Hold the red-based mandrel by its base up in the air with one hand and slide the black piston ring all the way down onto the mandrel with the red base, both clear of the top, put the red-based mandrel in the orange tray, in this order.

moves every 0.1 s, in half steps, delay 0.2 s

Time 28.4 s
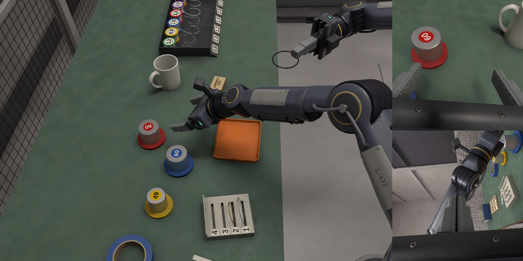C551 R548674447420500440500600500001e660650446 L471715435430560538547500588102e562639368

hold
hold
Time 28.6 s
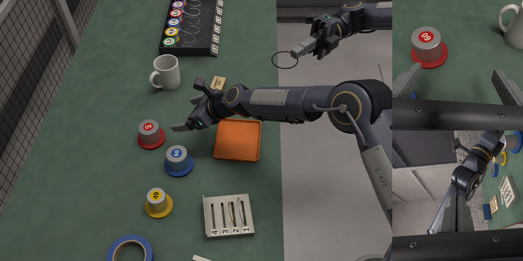C551 R547674447420500440500600500001e659650446 L471715435430560538547500588102e562639368

L485498494498498499500e469502490
L468500490497498497500e444502478
L446502484497496492500e419508466
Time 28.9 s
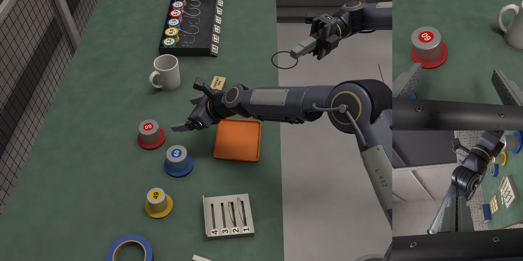C551 R547674447420500440500600500001e659650446 L471715435430560538547500588102e562639368

L433502480495494490500e403520456
L427500478495494490500e405536457
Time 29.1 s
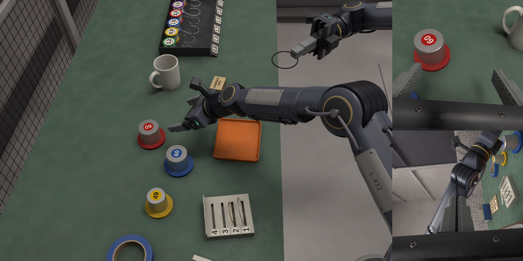C551 R547674447420500440500600500001e659650446 L467715435430562536546500589102e557639366

L433506480497496492500e418550462
L445518487498498495500e439562474
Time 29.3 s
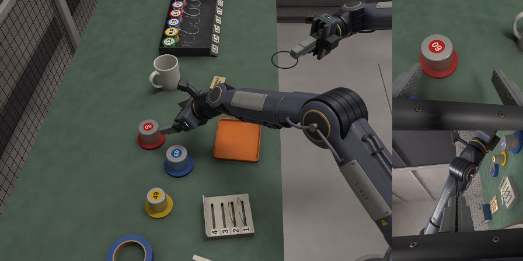C551 R547674447420500440500600500001e659650446 L460716433432565533544500590102e546641361

L455530493498498495500
L468542499
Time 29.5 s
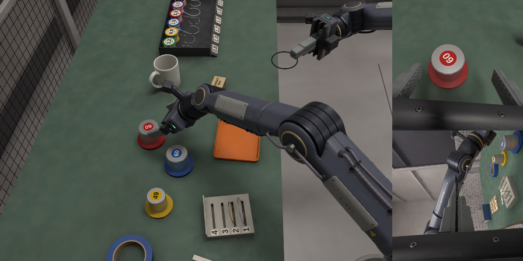C551 R547674447420500440500600500001e660650446 L454716431433567531543500590102e537646357

L480550503
L487548506502500501500
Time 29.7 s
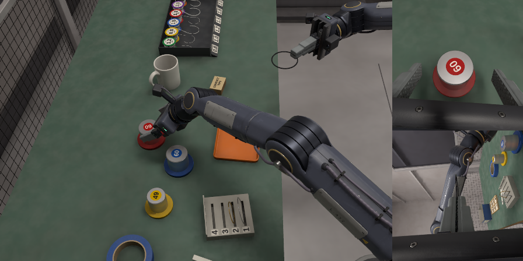C551 R547674447420500440500600500001e660650446 L447720430434569530542501591102e533653355

L490542505
L496530500
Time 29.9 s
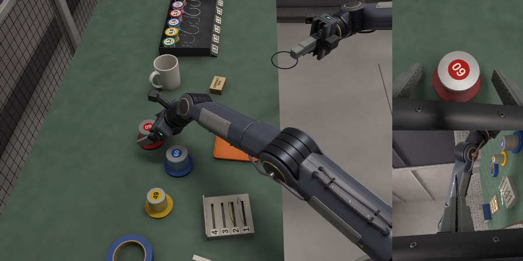C551 R547674447420500440500600500001e659650446 L444725431435570530542501591102e531662355

L501518498
L503512497
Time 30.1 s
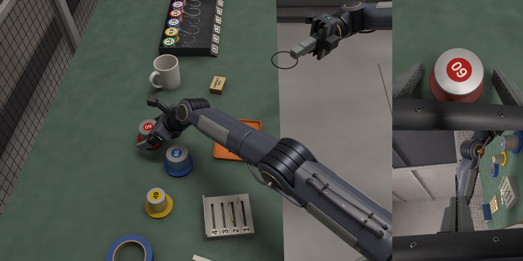C551 R547674447420500440500600500001e659650446 L443731431435570530542500591102e531671356

L501506496
L501500496
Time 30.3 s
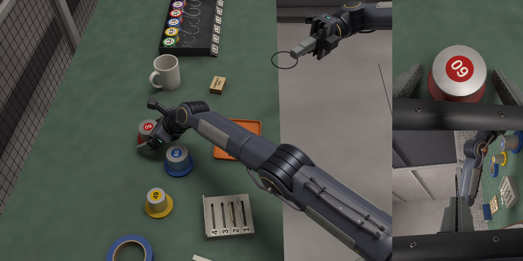C551 R547674447420500440500600500001e660650446 L442733432435570530542500591102e531674356

hold
L504498495
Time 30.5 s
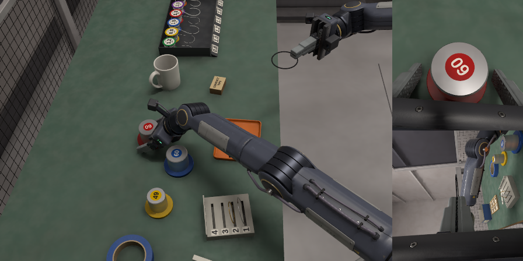C551 R547674447420500440500600500001e660650446 L442734432435569530542500591102e531676356

hold
hold
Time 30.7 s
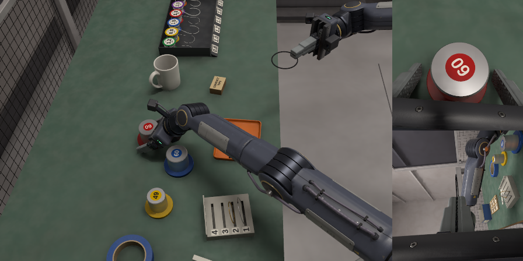C551 R547674447420500440500600500001e660650446 L442734432435570530542500591102e531677356

hold
hold
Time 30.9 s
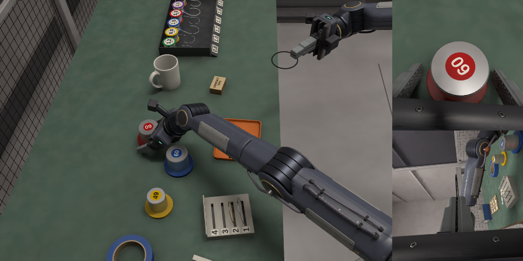C551 R547674447420500440500600500001e660650446 L442734432435569530542500591102e531676356

L506496496
L507496494500500500460
L507496494500500500460
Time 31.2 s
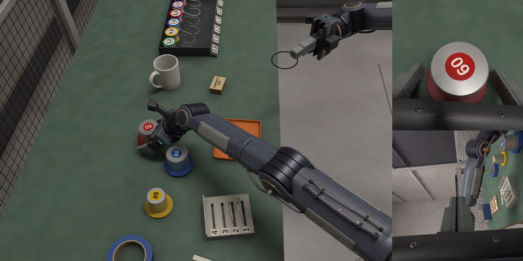C551 R547674447420500440500600500001e660650446 L442734432435569530542500591102e531676356

L505498493501500498460
hold
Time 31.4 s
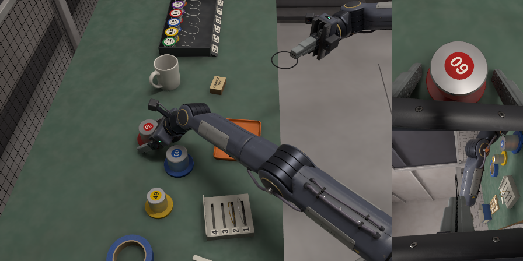C551 R547674447420500440500600500001e659650446 L443734432434569530542500591102e531674356

L501498496500500500460
L501500496500500500490
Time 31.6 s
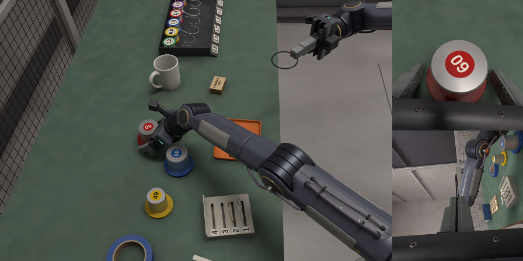C551 R547674447420500440500600500001e659650446 L443734431435570530542500591091e531673356

L501498496502500501490
L501490496500500500490
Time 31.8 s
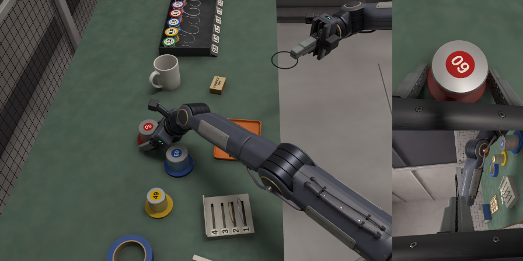C551 R547674447420500440500600500001e659650446 L443734431435570530542500591085e531673356

L499476497500500500500
L499448497
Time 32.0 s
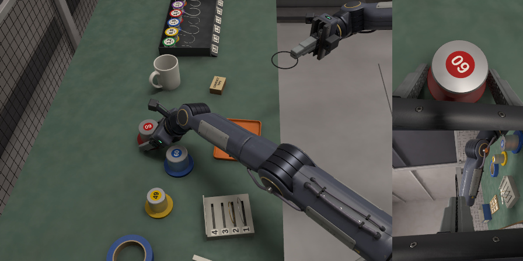C551 R547674447420500440500600500001e659650446 L443734432435570530542500591085e531673356

L501422498
L503416497
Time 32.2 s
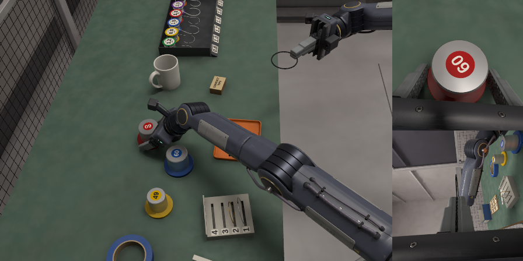C551 R547674447420500440500600500001e659650446 L443734432435570530542500591085e531673356

L503426497
L501446496
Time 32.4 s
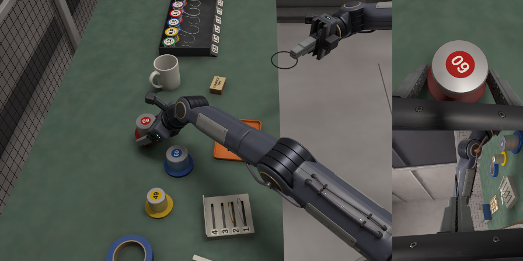C551 R547674447420500440500600500001e660650446 L442725432435570530542500591085e530666355

L501466496
L503480497
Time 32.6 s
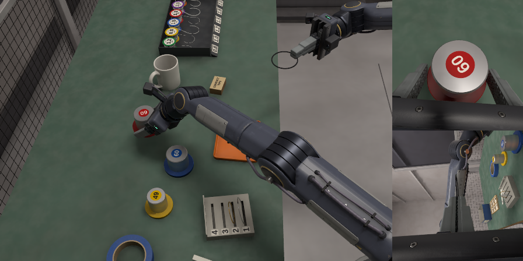C551 R547674447420500440500600500001e660650446 L442717432435570530542500591085e530661355

L503490497
hold
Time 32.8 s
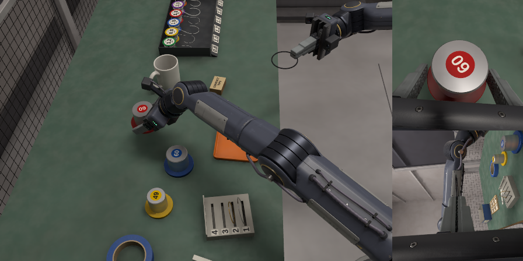C551 R547674447420500440500600500001e660650446 L442714432435570530542500591085e530659354

hold
hold
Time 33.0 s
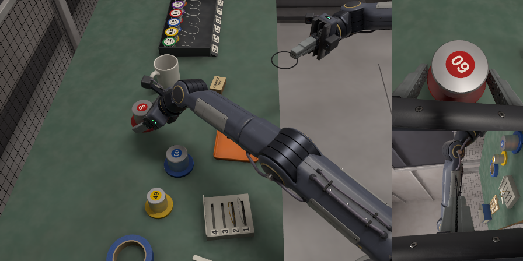C551 R547674447420500440500600500001e660650446 L442713432435570530542500591085e530658354

hold
L505494493
hold
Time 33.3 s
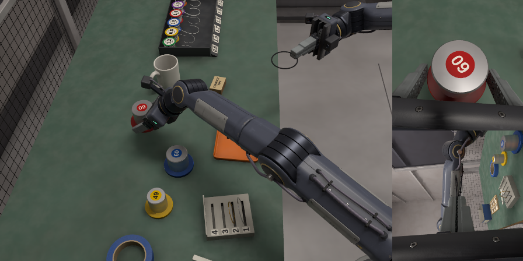C551 R547674447420500440500600500001e660650446 L442713432435570530542500591085e530658354

hold
hold
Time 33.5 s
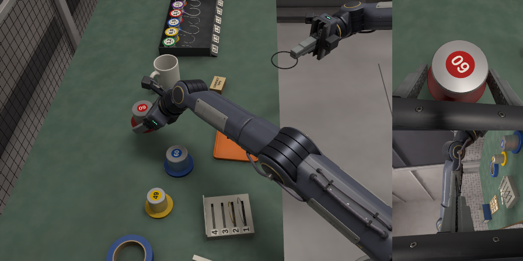C551 R547674447420500440500600500001e660650446 L443713431435570530542500591085e530657354

L513492494502506501500
L527488491502514501500
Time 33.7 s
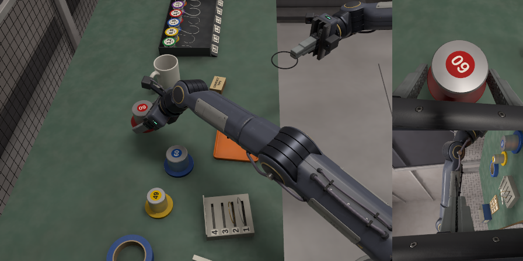C551 R547674447420500440500600500001e660650446 L443713431435570530542500591085e530657354

L543482489499524502500
L554482489500530500500
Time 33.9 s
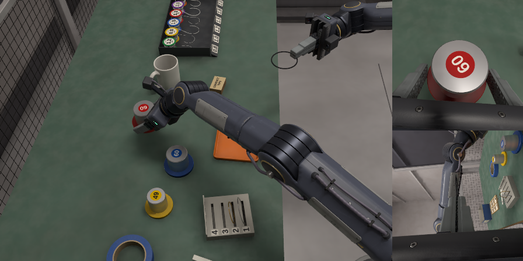C551 R547674447420500440500600500001e660650446 L444712431436569533545499589085e530654353

L558480488500534500500
L561480487500534500500
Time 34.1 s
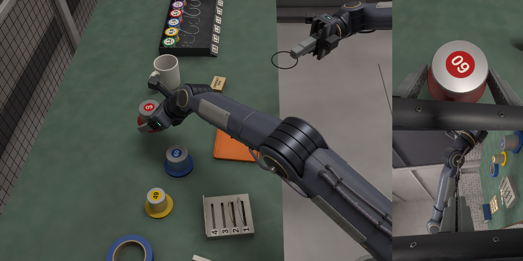C551 R547674447420500440500600500001e660650446 L449711430439569539554500584085e530645350

L561480487500536500500
L560480489500536500500
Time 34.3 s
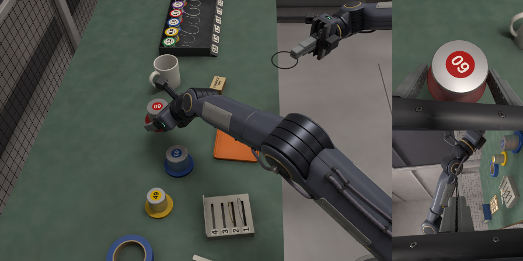C551 R547674447420500440500600500001e660650446 L456709429445569546564500577085e530637345

L558482488501534498500
R500498496 L561482487501534498500
